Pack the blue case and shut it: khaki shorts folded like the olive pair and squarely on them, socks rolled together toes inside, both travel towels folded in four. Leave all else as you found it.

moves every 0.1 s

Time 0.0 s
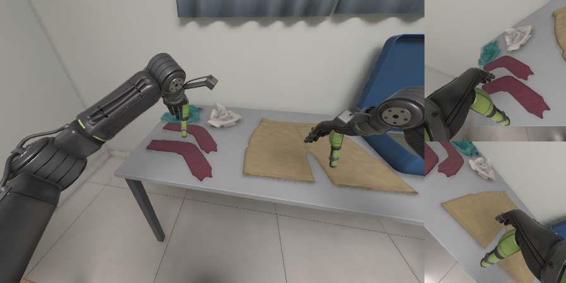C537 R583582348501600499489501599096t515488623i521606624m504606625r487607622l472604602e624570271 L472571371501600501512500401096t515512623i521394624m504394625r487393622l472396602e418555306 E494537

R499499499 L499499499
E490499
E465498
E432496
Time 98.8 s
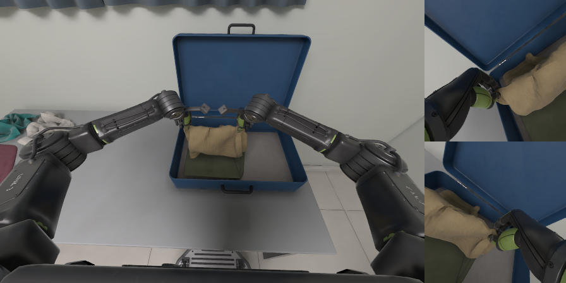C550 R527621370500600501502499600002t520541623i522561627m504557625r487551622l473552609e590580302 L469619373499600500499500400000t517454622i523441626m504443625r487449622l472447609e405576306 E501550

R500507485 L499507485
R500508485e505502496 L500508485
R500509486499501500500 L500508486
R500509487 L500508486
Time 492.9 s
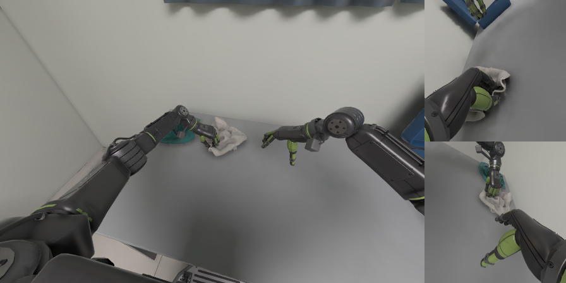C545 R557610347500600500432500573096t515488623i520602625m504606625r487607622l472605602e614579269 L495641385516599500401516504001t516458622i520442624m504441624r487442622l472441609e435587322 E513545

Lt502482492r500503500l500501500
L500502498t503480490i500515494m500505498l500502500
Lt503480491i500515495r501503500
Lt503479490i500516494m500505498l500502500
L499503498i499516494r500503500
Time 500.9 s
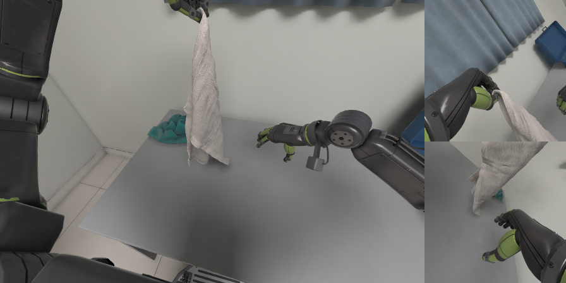C545 R549601342506597524421490560081t515501625i521599626m504596625r487595622l472596606e617578266 L490510355547579539439561449000t514456622i519442625m503445624r488448622l472446609e402542315 E513545

R493492494505496498500t500502500i500492499m500495500r500496500l500497502 L499487503502488498500
R494493495505496498500t500504500i500501500m500498500r500498500 L500489502502487499500
R494493495505497498500t500502500i500501499m500497500r500497500l500497501 L500490501502487500500
R495493494504497498500i500499499m500497500l500498501 L500491500502487500500
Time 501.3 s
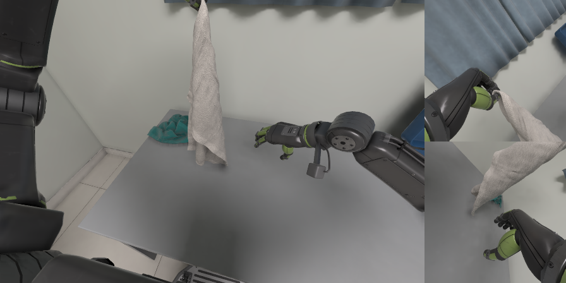C545 R546598340507595532417488554072t515506625i521595627m504591625r487591622l472593608e617577266 L489505357540578549451563440000t514456622i519442625m503445624r488448622l472446609e404537316 E513545

R495494495504497499500t500501500i500503499m500499500r500499500l500499500 L500491501502488499500
R495494495504497499500t500512500i500499501m500496500r500499500l500498501 L500491501502488499500l500501500
R495494495504497499500t500502500i500495500r500496500l500496501 L500491501502487500500
R495494495504497498500t500501500i500498500m500498500r500497500l500499500 L500492501501487500500
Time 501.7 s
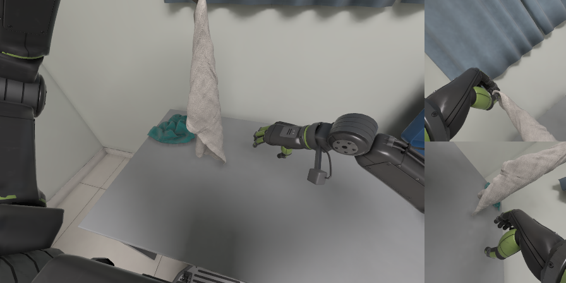C545 R544596338508592537414487550062t515512625i521592626m504587625r487588622l472589609e617577265 L489502359530576558463565434000t514456622i519442625m503445624r488448622l472446609e408532316 E513545

R495494495504497498500t500508499i500495500m500496500r500496500l500498500 L499492502502487500500
R494494495504497499500t500499499i500494499m500498500 L499492502502487500500
R494494495505497499500t500502500i500499500m500498500r500497500l500498500 L499492502502487499500
R495494495504497498500t501510499i500495500m500494500l500498500 L500492501502488499500
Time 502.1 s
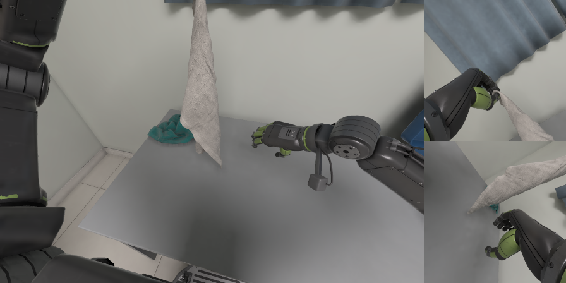C545 R542594337508590543412486546057t515513624i521587626m504584625r488585622l472587609e617577265 L488499360521575563475567430000t514456622i519442625m503445624r488448622l472446609e413527317 E513545

R495494495504497498500t501500500i500497500m500497500r500497500l500497500 L500493502502488500500
R494494495504497499500t500499500i500502500m500499500 L499493502502487500500e512486499
R494494495504497499500t500502500i500500499m500498500r500497500l500497500 L499494502501487500500e513486498
R495494495504497499500t499498500i500497499m500498500e502496500 L499494502501488499500e514488499
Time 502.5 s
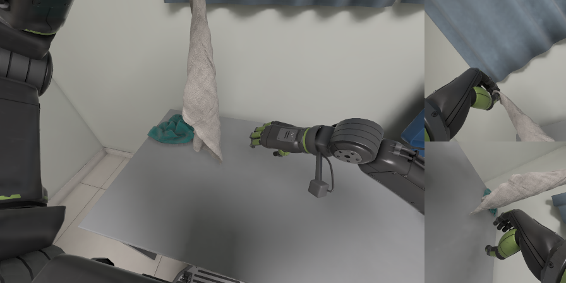C545 R539591335508587549410485540052t516516624i521587626m504581625r488581622l472583609e617576265 L487496362507573568491569428000t514456622i519442625m503445624r488448622l472446609e418521317 E513545

R495494495504497498500t499500500i500499500m500499500r500498500 L499495503502488499500
R494493495505497498500t500507499i500498500m500497499r500498500l500498500 L499495503502487500500
R494494495504497499500t500501500i500495500m500498500r500497500l500498500 L499496502502487500500
R495495496503497499500i500495500 L499496501502490500500m501506498
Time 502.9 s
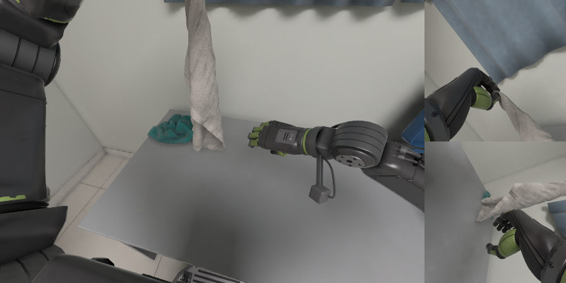C545 R537588334507583555408485535044t515520624i521582625m504577625r488579622l472580609e618575266 L487494364495571570505570429000t514456622i519443625m503445624r488448622l472446609e425517317 E513545

R497496497503498499500i500495500 L499497501501493500500
R498497498 L499498500t505477489
Rt500499500
Ri500499500 Li501518493r500501500
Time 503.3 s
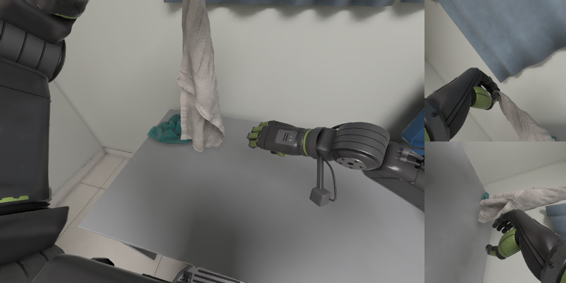C545 R536587334507582557407485533045t515517624i521578625m504577625r488577622l472580609e618575265 L487494365490571570510571430000t514455622i519442625m504445624r488448622l472446609e427515317 E513545

hold
Lm501507497
Lt503476488r500501500l500501500
R498499499 L499499499
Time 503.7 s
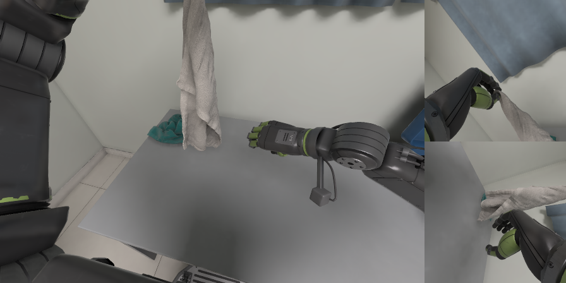C545 R536587334507582557407485533045t515517624i521577625m504577625r488577622l472580609e618575265 L487494364491571570510571430000t516456622i524443626m504444625r488449622l472447609e427515317 E513545

hold
hold
L499499499
hold
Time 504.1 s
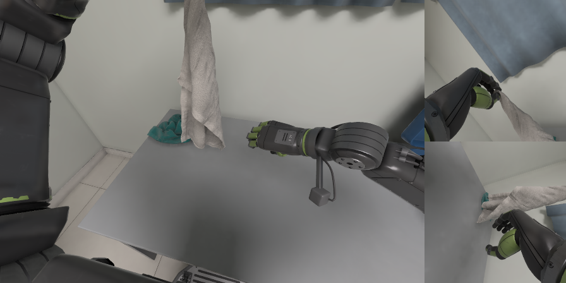C545 R536587334507582557407485533045t515517624i521577625m504577625r488577622l472580609e618575266 L486494365491571570510571430000t516455622i524443626m504444625r488449622l472447609e427515317 E513545

hold
hold
hold
hold
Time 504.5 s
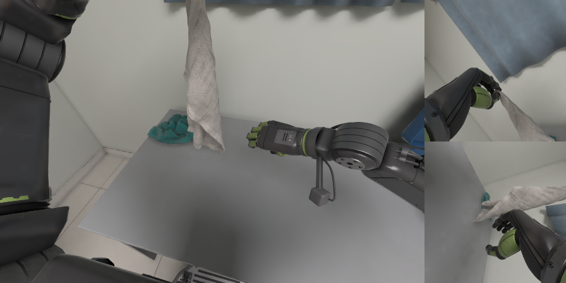C545 R536587334507582557407485533045t515517624i521577625m504577625r488577622l472580609e618575266 L486494365491571570510571430000t516455622i524443626m504444625r488449622l472447609e427515317 E513545

hold
hold
hold
hold
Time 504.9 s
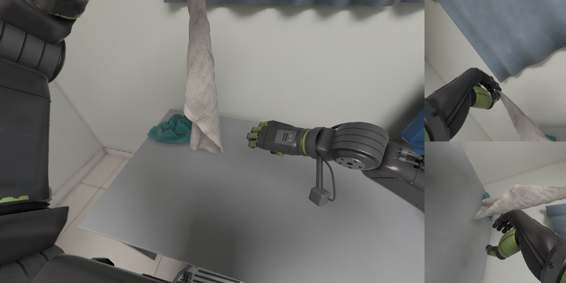C545 R536587334507582557407485533045t515517624i521577625m504577625r488577622l472580609e618575266 L486494365491571570510571430000t516455622i524443626m504444625r488449622l472447609e427515317 E513545

hold
hold
hold
hold
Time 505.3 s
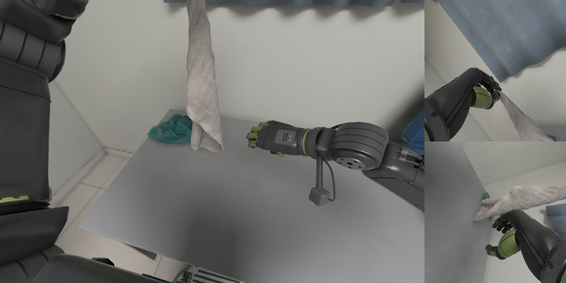C545 R536587334507582557407485533045t515517624i521577625m504577625r488577622l472580609e618575266 L486494365491571570510571430000t516455622i524443626m504444625r488449622l472447609e427515317 E513545

hold
hold
hold
hold
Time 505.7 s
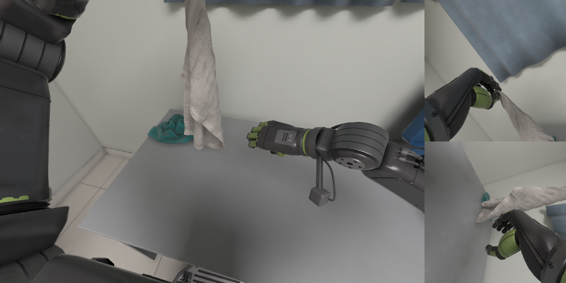C545 R536587334507582557407485533045t515517624i521577625m504577625r488577622l472580609e618575266 L486494365491571570510571430000t516455622i524443626m504444625r488449622l472447609e427515317 E513545

hold
hold
hold
hold
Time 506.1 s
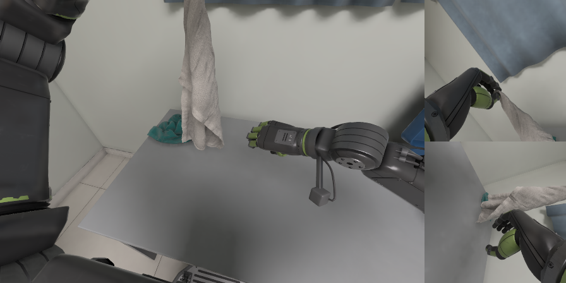C545 R536587334507582557407485533045t515517624i521577625m504577625r488577622l472580609e618575266 L486494365491571570510571430000t516455622i524443626m504444625r488449622l472447609e427515317 E513545

hold
hold
hold
hold
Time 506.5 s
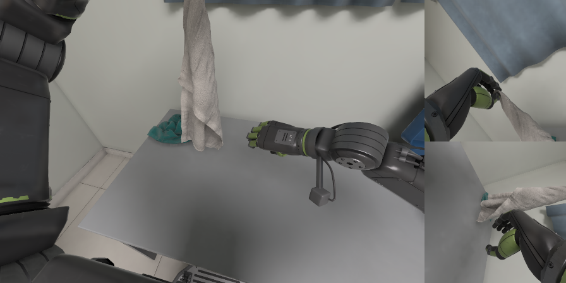C545 R536587334507582557407485533045t515517624i521577625m504577625r488577622l472580609e618575266 L486494365491571570510571430000t516455622i524443626m504444625r488449622l472447609e427515317 E513545

hold
hold
hold
hold
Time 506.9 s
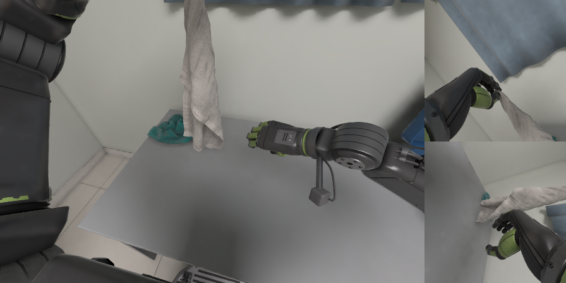C545 R536587334507582557407485533045t515517624i521577625m504577625r488577622l472580609e618575266 L486494365491571570510571430000t516455622i524443626m504444625r488449622l472447609e427515317 E513545

hold
hold
hold
hold
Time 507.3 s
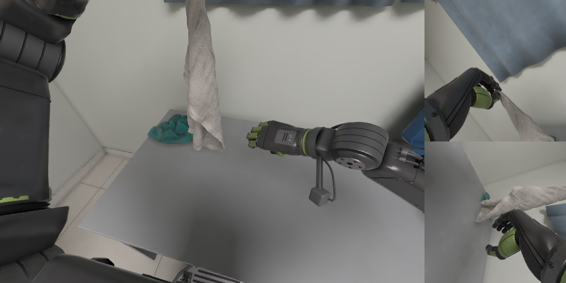C545 R536587334507582557407485533045t515517624i521577625m504577625r488577622l472580609e618575266 L486494365491571570510571430000t516455622i524443626m504444625r488449622l472447609e427515317 E513545

hold
hold
hold
hold
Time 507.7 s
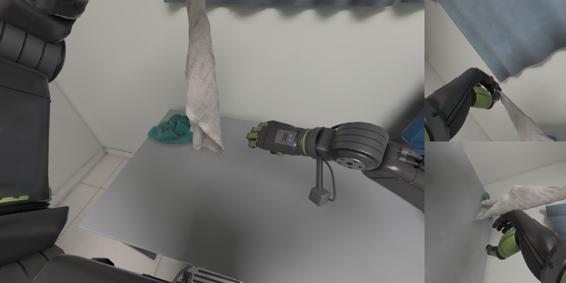C545 R536587334507582557407485533045t515517624i521577625m504577625r488577622l472580609e618575266 L486494365491571570510571430000t516455622i524443626m504444625r488449622l472447609e427515317 E513545

hold
hold
hold
hold
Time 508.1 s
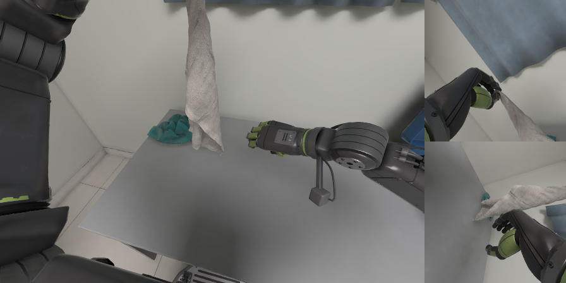C545 R536587334507582557407485533045t515517624i521577625m504577625r488577622l472580609e618575266 L486494365491571570510571430000t516455622i524443626m504444625r488449622l472447609e427515317 E513545

hold
hold
hold
hold
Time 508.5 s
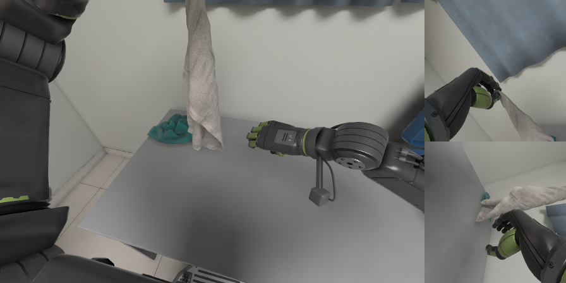C545 R536587334507582557407485533045t515517624i521577625m504577625r488577622l472580609e618575266 L486494365491571570510571430000t516455622i524443626m504444625r488449622l472447609e427515317 E513545

hold
hold
hold
hold
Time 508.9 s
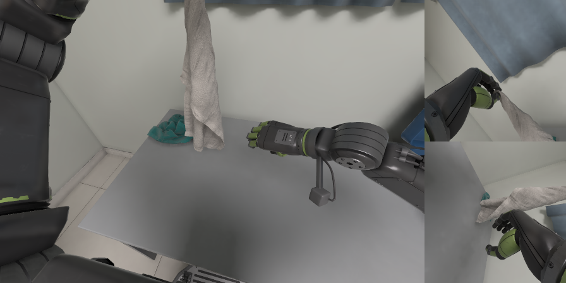C545 R536587334507582557407485533045t515517624i521577625m504577625r488577622l472580609e618575266 L486494365491571570510571430000t516455622i524443626m504444625r488449622l472447609e427515317 E513545

hold
hold
hold
hold
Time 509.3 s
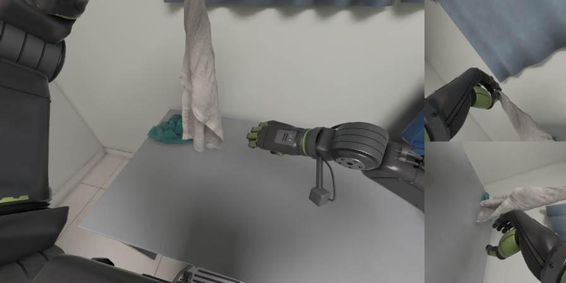C545 R536587334507582557407485533045t515517624i521577625m504577625r488577622l472580609e618575266 L486494365491571570510571430000t516455622i524443626m504444625r488449622l472447609e427515317 E513545

hold
hold
hold
hold
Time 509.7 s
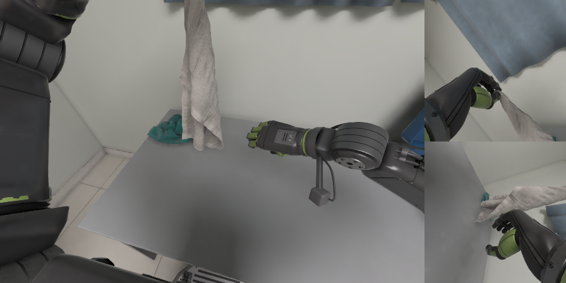C545 R536587334507582557407485533045t515517624i521577625m504577625r488577622l472580609e618575266 L486494365491571570510571430000t516455622i524443626m504444625r488449622l472447609e427515317 E513545

hold
hold
hold
hold
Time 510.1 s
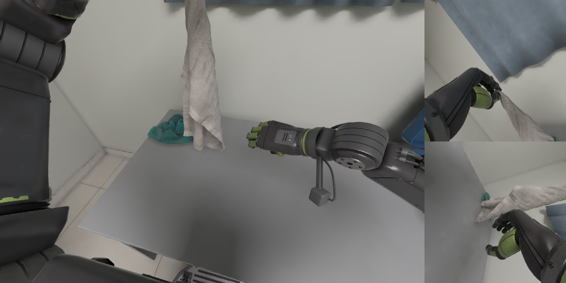C545 R536587334507582557407485533045t515517624i521577625m504577625r488577622l472580609e618575266 L486494365491571570510571430000t516455622i524443626m504444625r488449622l472447609e427515317 E513545

hold
hold
hold
hold
